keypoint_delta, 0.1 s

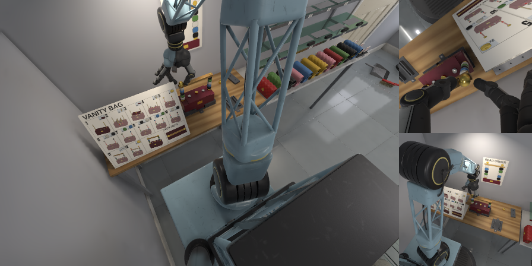R -96 567 636, 0 100 0, -100 0 10, 31, tips 0 -28 176, 30 118 163, 0 26 178, -30 122 159. Camera 798, 0 86 51, 100 0 0

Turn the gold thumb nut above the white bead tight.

R500500500495500509504500491t500500500i500503497m500500500r500503498
